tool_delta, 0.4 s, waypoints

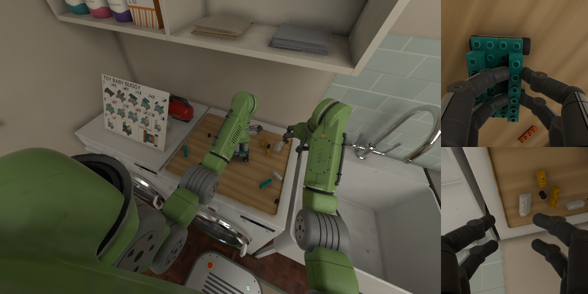R 326 514 454, 8 91 42, -86 -15 49, 44, tips 18 -30 146, 18 30 146, -18 30 146, -18 -30 146. L 91 594 473, 1 100 0, 12 0 -99, 9, tips 18 13 145, 18 -12 146, -18 -13 145, -18 12 145. Base. Camera 681, 1 77 63, 100 -1 0

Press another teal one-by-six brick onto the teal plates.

R500500500500500500501t500500500i500501500m500501500r500499500 L499500515500500500491t500474485i500539474m500538475r500462474 B500500500
